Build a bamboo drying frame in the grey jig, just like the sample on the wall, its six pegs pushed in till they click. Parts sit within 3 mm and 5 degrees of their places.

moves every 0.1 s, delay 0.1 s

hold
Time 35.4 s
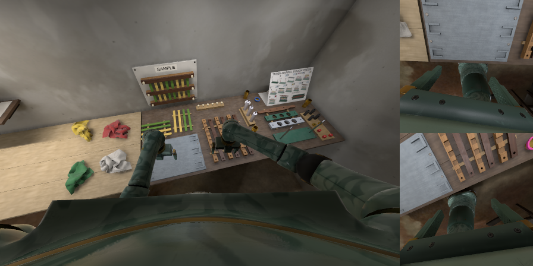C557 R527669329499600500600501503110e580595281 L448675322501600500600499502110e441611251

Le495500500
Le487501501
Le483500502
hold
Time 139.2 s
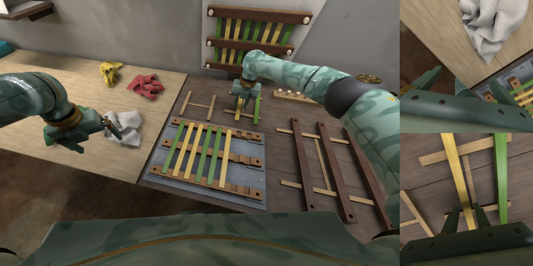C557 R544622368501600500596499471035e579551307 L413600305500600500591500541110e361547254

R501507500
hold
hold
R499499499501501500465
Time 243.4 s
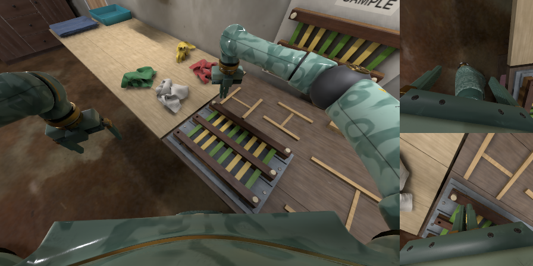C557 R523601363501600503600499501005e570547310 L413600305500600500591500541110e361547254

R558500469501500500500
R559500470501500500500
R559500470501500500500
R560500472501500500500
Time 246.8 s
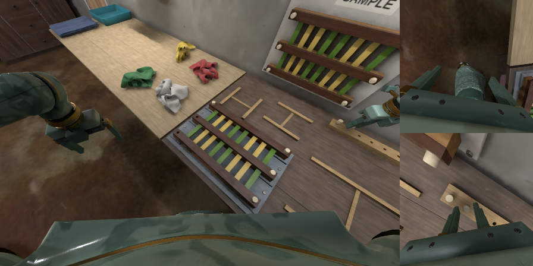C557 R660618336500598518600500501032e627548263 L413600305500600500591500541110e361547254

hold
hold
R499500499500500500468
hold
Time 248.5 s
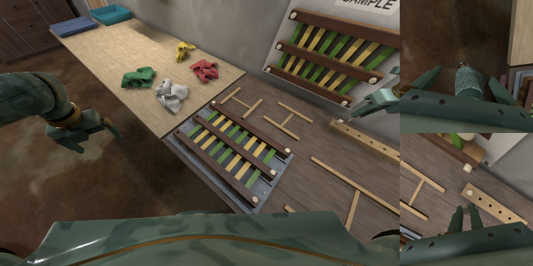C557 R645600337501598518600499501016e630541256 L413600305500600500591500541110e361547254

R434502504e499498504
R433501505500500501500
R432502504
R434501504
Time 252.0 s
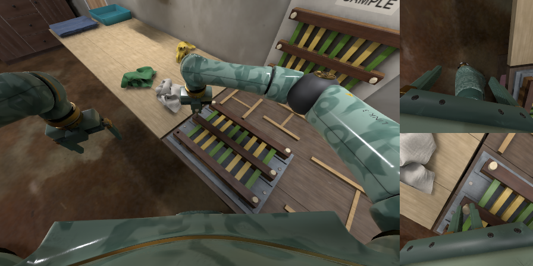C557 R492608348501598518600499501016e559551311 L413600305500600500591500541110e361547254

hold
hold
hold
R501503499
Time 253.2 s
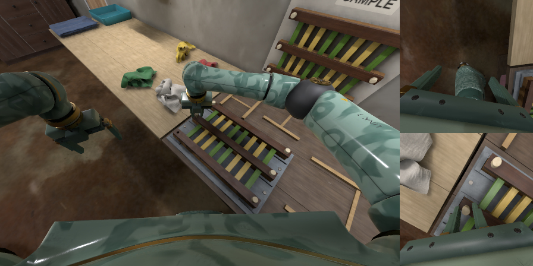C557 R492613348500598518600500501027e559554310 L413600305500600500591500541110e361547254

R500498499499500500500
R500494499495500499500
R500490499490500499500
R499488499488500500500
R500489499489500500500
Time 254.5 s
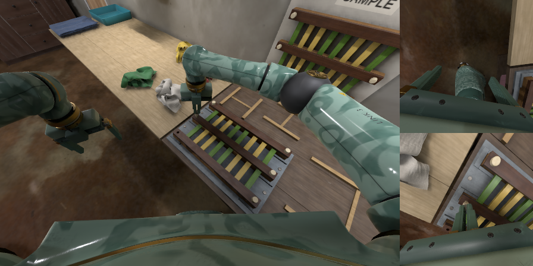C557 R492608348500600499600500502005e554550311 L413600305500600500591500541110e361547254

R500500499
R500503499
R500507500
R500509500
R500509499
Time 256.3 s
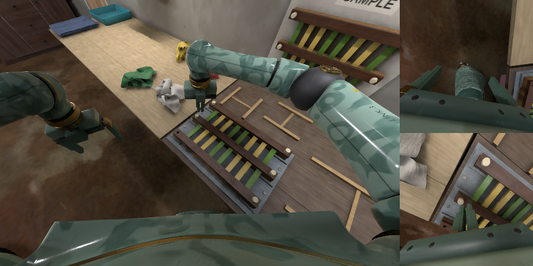C557 R497602346501600501600499502005e559548311 L413600305500600500591500541110e361547254

R561496484502500500500
R562499482502500500500e563503480
R561499482501500500500
R562499483501500500500
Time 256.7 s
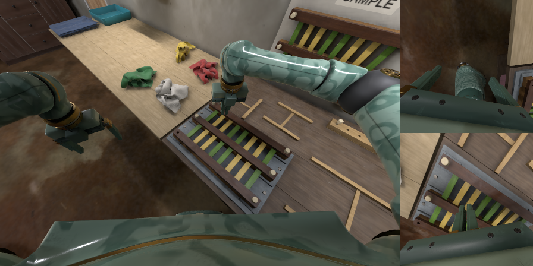C557 R523601339500600504600500502005e584547306 L413600305500600500591500541110e361547254

R562500484501500499500
R562501485501500499500
R562501487501501500500
R563501490502501500504
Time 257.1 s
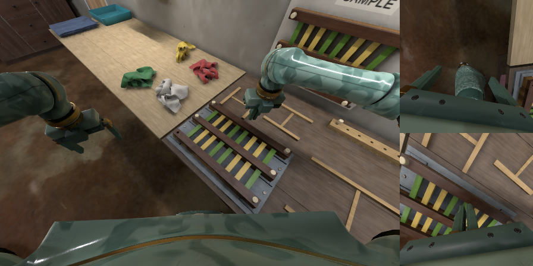C557 R549601333500600506600500502005e607546292 L413600305500600500591500541110e361547254

R563501493502500499500
R563502496501500499505
R563502499501500499500
R563502501502500500504
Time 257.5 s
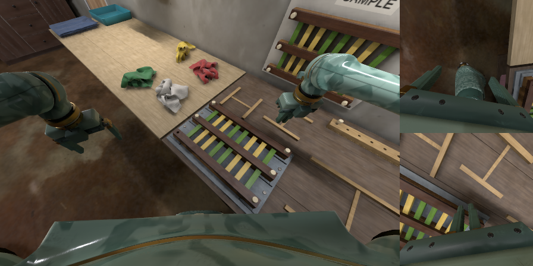C557 R576602331500600509600500501011e623545273 L413600305500600500591500541110e361547254

R563503504502500500500
R562504506502500499504
R561504509502500499500
R561505511502500499505
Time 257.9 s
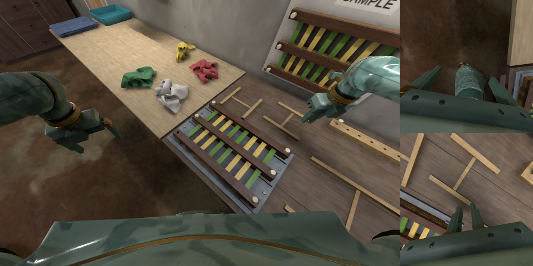C557 R603603333500599512600500501019e629542260 L413600305500600500591500541110e361547254

R561505513502500500500
R560504513502500500505
R559504513502500499500
R557505513503500499503
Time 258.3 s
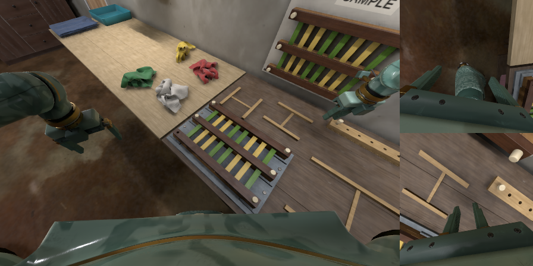C557 R630606338499599514600500501029e630542257 L413600305500600500591500541110e361547254

R550505511
R542505509502500499500
R527508507
R514511505
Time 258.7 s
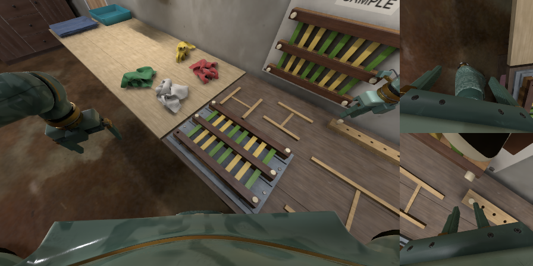C557 R650608342500599517600500501032e627545264 L413600305500600500591500541110e361547254

R505510503
R501506501
hold
hold
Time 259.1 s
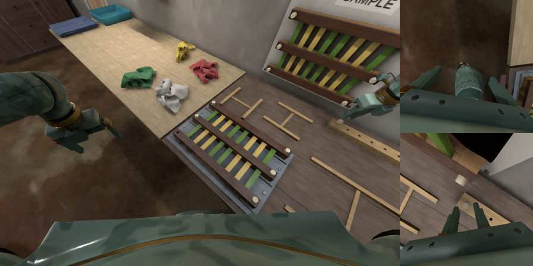C557 R653612343500598518600500501032e626547267 L413600305500600500591500541110e361547254

hold
hold
hold
R500507499
R499514500
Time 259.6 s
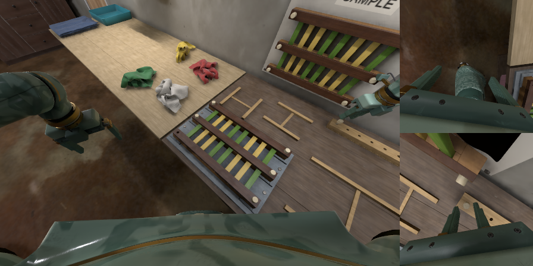C557 R653612343500598518600499501032e626547267 L413600305500600500591500541110e361547254

R499517500500500501500
R499515500
R500510499
R500505500
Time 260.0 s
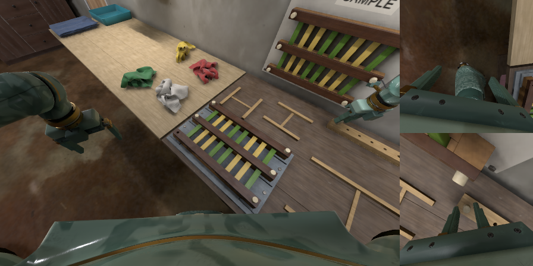C557 R652619343499598518600500501032e624550268 L413600305500600500591500541110e361547254

hold
hold
R500500499500500500468
hold
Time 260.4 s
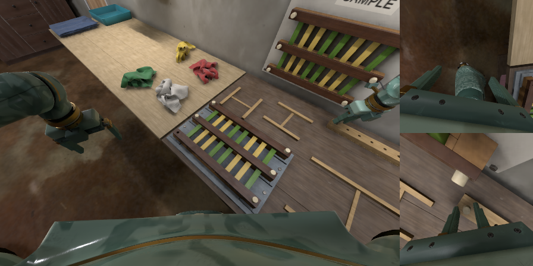C557 R652620344500598518600500501031e624550269 L413600305500600500591500541110e361547254

hold
hold
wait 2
R500491500
R500480500
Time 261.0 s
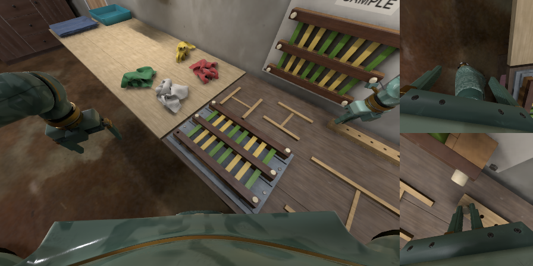C557 R652620343499598518600500501016e624550268 L413600305500600500591500541110e361547254

R497463499
R491453499
R472461497
R451477496500500500500e509486481
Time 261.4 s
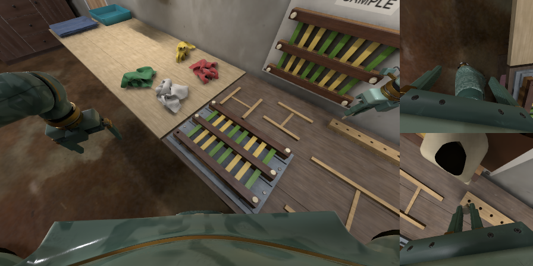C557 R649604343500598518600500501016e627545265 L413600305500600500591500541110e361547254

R439490494
R435497494
R433501494
R434502494
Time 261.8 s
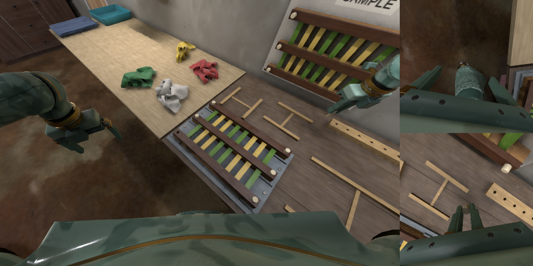C557 R624600341501598518600499501016e630541259 L413600305500600500591500541110e361547254

R433501494
R434501494
R434501494
R434501494
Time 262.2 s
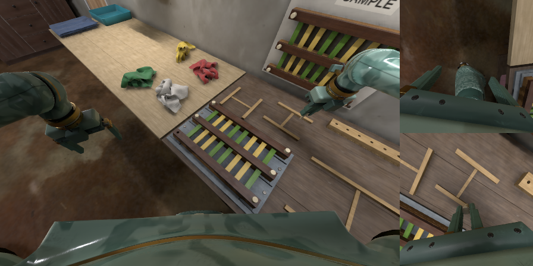C557 R596600338500598518600499501016e628543262 L413600305500600500591500541110e361547254

R434501494e485505529
R435501494500500500500
R435500494
R435500494
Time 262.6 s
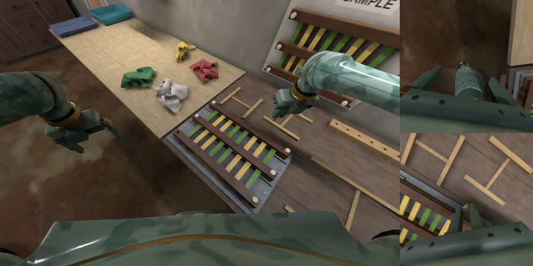C557 R567601336501598518600499501016e622546275 L413600305500600500591500541110e361547254

R435500493
R435500494
R435500494
R436500494
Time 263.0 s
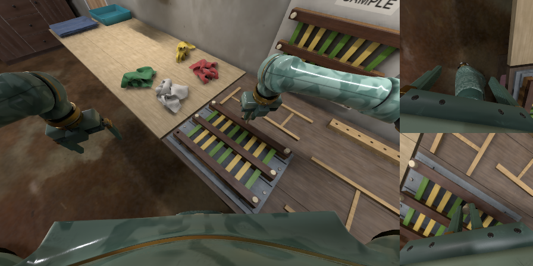C557 R539601333501598517600499501016e607548291 L413600305500600500591500541110e361547254

R435500493
R436500493
R436500493
R435500493
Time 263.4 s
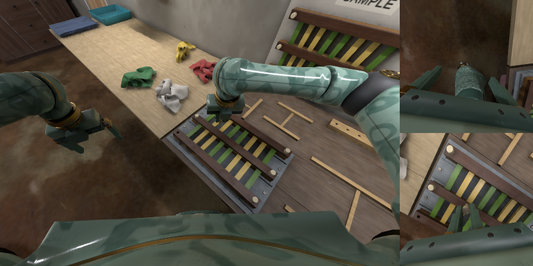C557 R511601331502598517600498501016e585547306 L413600305500600500591500541110e361547254

R436500494e441502512
R438500494
R445500495
R454501496
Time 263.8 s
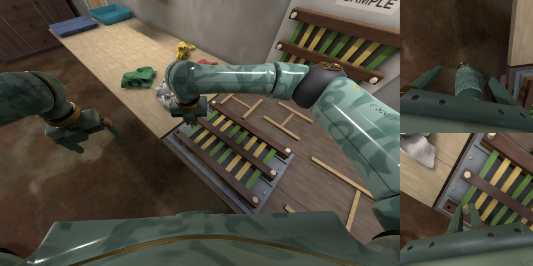C557 R484601328502598517600498501016e559546311 L413600305500600500591500541110e361547254

R469506497
R482510498
R493509500
R499506500
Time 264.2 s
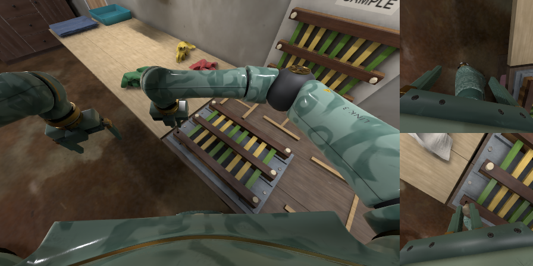C557 R472604327501598518600499501016e544548310 L413600305500600500591500541110e361547254

hold
hold
R500500500
hold
hold
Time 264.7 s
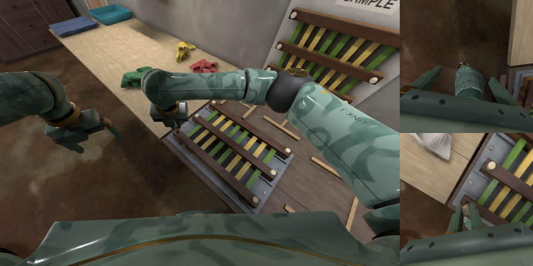C557 R472605327501598518600499501016e544549310 L413600305500600500591500541110e361547254

hold
R501503500500500501500
R501506501
R501508501500499501500
R501507500
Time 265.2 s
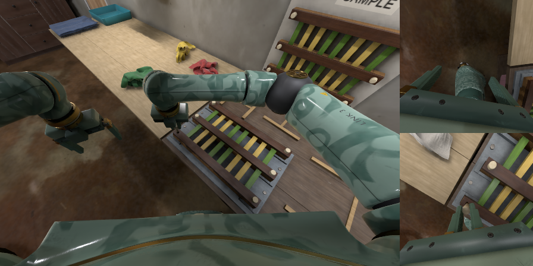C557 R472607327500598518600500501016e544550310 L413600305500600500591500541110e361547254

R500506500
R500506500
hold
hold
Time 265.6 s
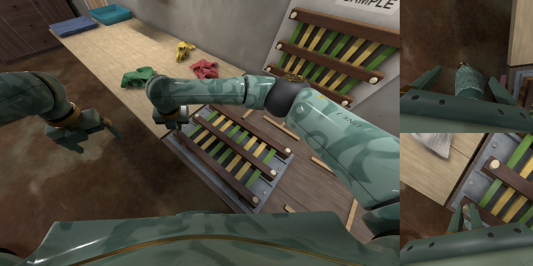C557 R472610327499598518600500502016e545552310 L413600305500600500591500541110e361547254

hold
R499502499
R499505499
R499507499
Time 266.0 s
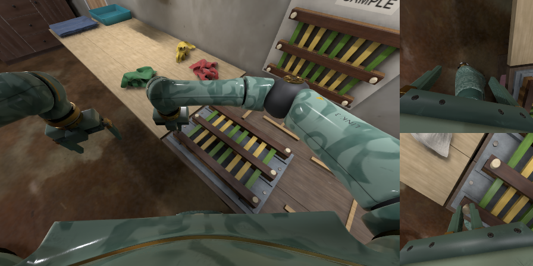C557 R472611327499598518600500502016e545553309 L413600305500600500591500541110e361547254

R500507500
R500505500
R500503500500500500511
hold
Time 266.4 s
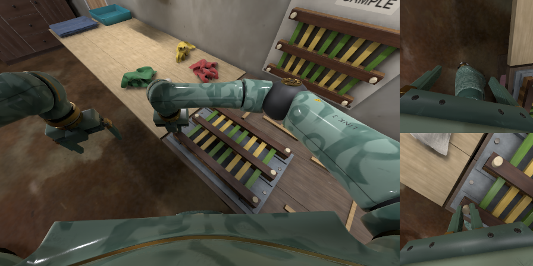C557 R472613327499598518600500502019e544554309 L413600305500600500591500541110e361547254

hold
hold
R500498499499500500500
R500494499495500500500
R500489499491500500500
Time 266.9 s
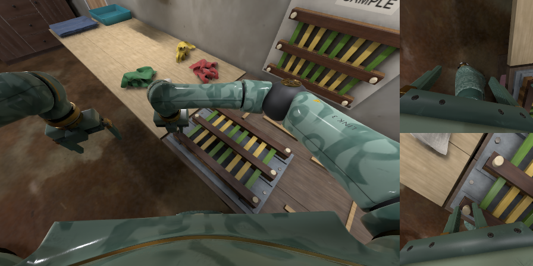C557 R472613327500599517600500502027e544554309 L413600305500600500591500541110e361547254

R501487499489500499500
R501488499489500499500
R500492500493500500500
hold
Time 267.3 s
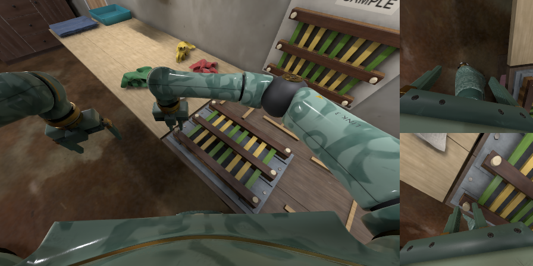C557 R472608327500600502600500502027e543551309 L413600305500600500591500541110e361547254

hold
R500500499500500500480
hold
hold
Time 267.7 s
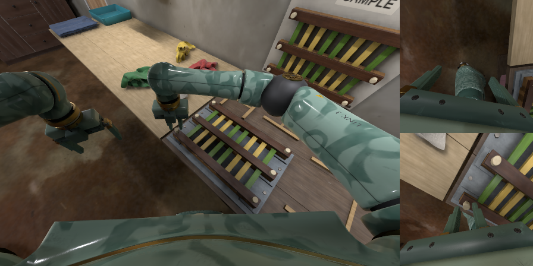C557 R472608327500600500600500502023e542551309 L413600305500600500591500541110e361547254

hold
R501500500
R501503500
R500507500
R500509499
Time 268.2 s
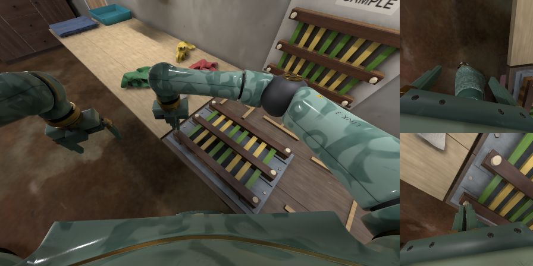C557 R472608327500600500600500502005e542551309 L413600305500600500591500541110e361547254

R500509499e498509497
R500512499e498511497
R500514499
R500514499
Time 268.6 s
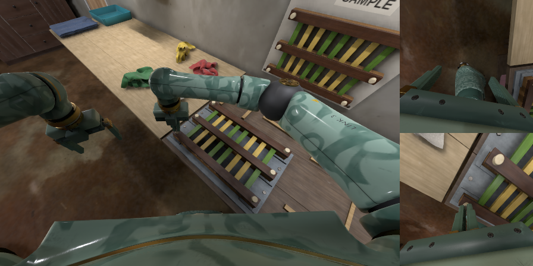C557 R472611327500600500600500502005e542554309 L413600306500600500591500541110e361547254

R500512499
R500512499
hold
hold
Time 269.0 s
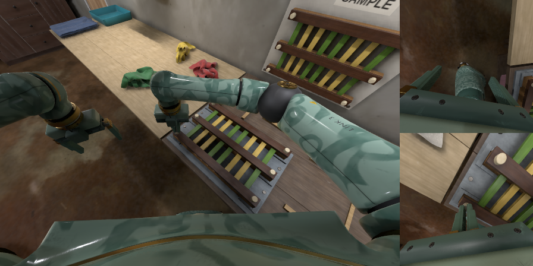C557 R471613327500600500600500502005e542555309 L413600306500600500591500541110e361547255

R500505499
R500496499500500499504
R502478497
R505458493500500500521
R512450486
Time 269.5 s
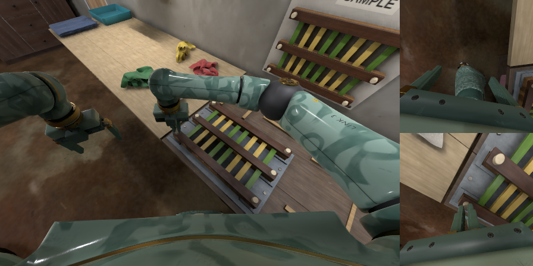C557 R472611326501600500600499502008e542552309 L413600305500600500591500541110e361547254

R518451480500500501522
R523455475
R525460472499500500516e525470503
R523468473e522475500
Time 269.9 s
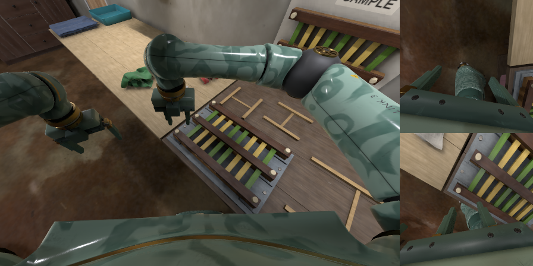C557 R479589319500600501600500502048e552538312 L413600305500600500591500541110e361547254

R520477478499500499506e518480499
R514489483
R509500488
R505504495
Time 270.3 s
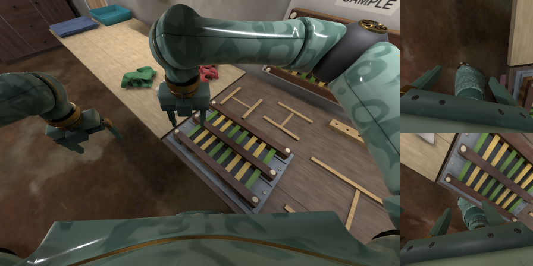C557 R487579309500600500600500502070e560530312 L413600305500600500591500541110e361547254

hold
R500501499
hold
R500500500
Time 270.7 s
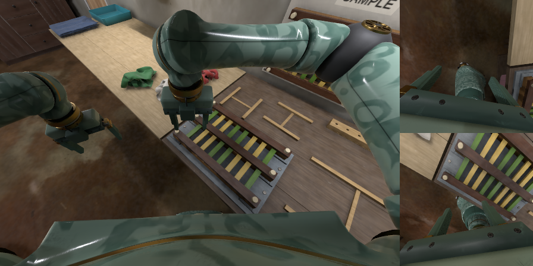C557 R488580308501600500600499502070e561530312 L413600305500600500591500541110e361547254

hold
hold
hold
hold
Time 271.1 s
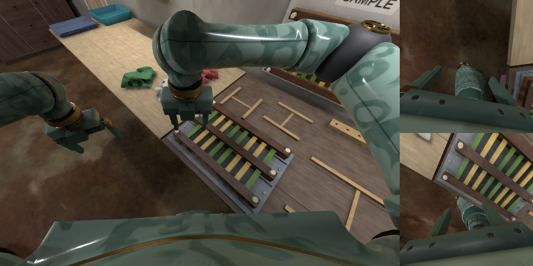C557 R488581308501600500600499502070e561530312 L413600305500600500591500541110e361547254

hold
hold
hold
hold
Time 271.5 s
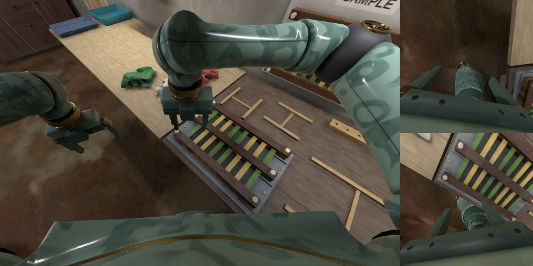C557 R488581308501600500600499502070e561530312 L413600305500600500591500541110e361547254

done
